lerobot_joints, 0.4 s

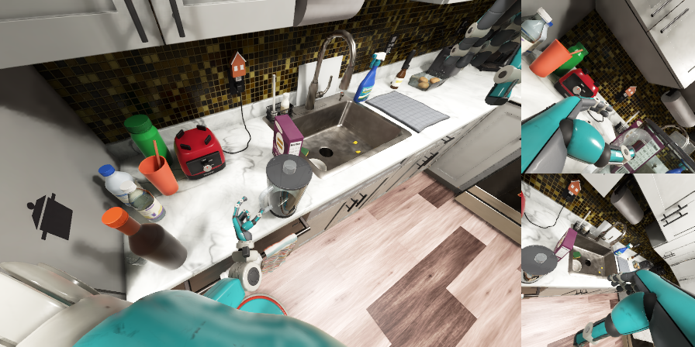R joints 117 40 -61 108 -92 113 -114, 300 -107 501, 0 0 -100, 100 0 0, 63, tips 10 -8 81, 14 69 82, 3 70 83, -8 70 80, -19 69 68. L joints -13 2 -23 77 48 59 55, 300 108 152, 90 -31 30, -33 -94 0, 46, tips 10 -3 82, 16 -59 83, 4 -59 83, -6 -26 44, -14 -26 40. Torso joints 556. Camera 94 21 562, 60 18 -78, 29 -96 0
{"right_j1.pos": 117.1, "right_j2.pos": 40.2, "right_j3.pos": -61.5, "right_j4.pos": 108.2, "right_j5.pos": -91.8, "right_j6.pos": 112.7, "right_j7.pos": -114.5, "right_grip.pos": 100, "right_thumb_x.pos": 9.8, "right_thumb_y.pos": -7.6, "right_thumb_z.pos": 81.3, "right_index_x.pos": 13.9, "right_index_y.pos": 69.4, "right_index_z.pos": 82.1, "right_middle_x.pos": 2.6, "right_middle_y.pos": 69.8, "right_middle_z.pos": 82.7, "right_ring_x.pos": -8.3, "right_ring_y.pos": 70.1, "right_ring_z.pos": 80.3, "right_little_x.pos": -18.6, "right_little_y.pos": 68.6, "right_little_z.pos": 67.6, "left_j1.pos": -12.9, "left_j2.pos": 2.2, "left_j3.pos": -23.1, "left_j4.pos": 76.9, "left_j5.pos": 47.6, "left_j6.pos": 59.1, "left_j7.pos": 54.9, "left_grip.pos": 73, "left_thumb_x.pos": 9.8, "left_thumb_y.pos": -2.8, "left_thumb_z.pos": 82.2, "left_index_x.pos": 15.7, "left_index_y.pos": -58.7, "left_index_z.pos": 83.0, "left_middle_x.pos": 4.4, "left_middle_y.pos": -59.0, "left_middle_z.pos": 83.1, "left_ring_x.pos": -6.2, "left_ring_y.pos": -26.2, "left_ring_z.pos": 43.7, "left_little_x.pos": -14.3, "left_little_y.pos": -25.6, "left_little_z.pos": 39.6, "t1.pos": 556.3}

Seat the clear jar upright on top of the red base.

{"right_j1.pos": 117.0, "right_j2.pos": 40.2, "right_j3.pos": -61.5, "right_j4.pos": 108.1, "right_j5.pos": -91.8, "right_j6.pos": 112.7, "right_j7.pos": -114.5, "right_grip.pos": 100, "right_thumb_x.pos": 9.8, "right_thumb_y.pos": -7.6, "right_thumb_z.pos": 81.3, "right_index_x.pos": 13.9, "right_index_y.pos": 69.4, "right_index_z.pos": 82.1, "right_middle_x.pos": 2.6, "right_middle_y.pos": 69.8, "right_middle_z.pos": 82.7, "right_ring_x.pos": -8.3, "right_ring_y.pos": 70.0, "right_ring_z.pos": 80.3, "right_little_x.pos": -18.6, "right_little_y.pos": 68.6, "right_little_z.pos": 67.6, "left_j1.pos": -11.8, "left_j2.pos": 1.6, "left_j3.pos": -23.1, "left_j4.pos": 75.6, "left_j5.pos": 47.6, "left_j6.pos": 59.0, "left_j7.pos": 54.7, "left_grip.pos": 65, "left_thumb_x.pos": 9.8, "left_thumb_y.pos": -6.8, "left_thumb_z.pos": 82.2, "left_index_x.pos": 15.7, "left_index_y.pos": -54.7, "left_index_z.pos": 83.0, "left_middle_x.pos": 4.4, "left_middle_y.pos": -54.0, "left_middle_z.pos": 83.1, "left_ring_x.pos": -6.2, "left_ring_y.pos": -26.2, "left_ring_z.pos": 43.8, "left_little_x.pos": -14.2, "left_little_y.pos": -26.1, "left_little_z.pos": 38.8, "t1.pos": 556.3}
